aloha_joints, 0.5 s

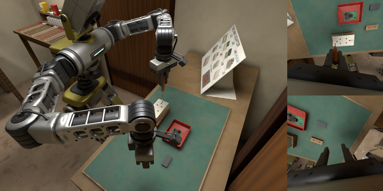R joints 102 54 -94 81 -84 97 2, 501 -338 165, 0 0 -100, 42 -91 0, 40. L joints 107 10 -89 81 106 -97 43, 442 -8 213, 0 0 -100, -48 -88 0, 15. Torso joints 366. Base. Camera 618 -555 668, -33 65 -68, 91 41 -5
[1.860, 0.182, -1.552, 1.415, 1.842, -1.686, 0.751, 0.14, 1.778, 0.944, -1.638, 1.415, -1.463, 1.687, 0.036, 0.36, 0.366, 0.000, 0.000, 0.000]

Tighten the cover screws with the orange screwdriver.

[1.847, 0.180, -1.561, 1.420, 1.830, -1.678, 0.761, 0.00, 1.779, 0.944, -1.639, 1.415, -1.466, 1.690, 0.026, 0.36, 0.366, 0.000, 0.000, 0.000]
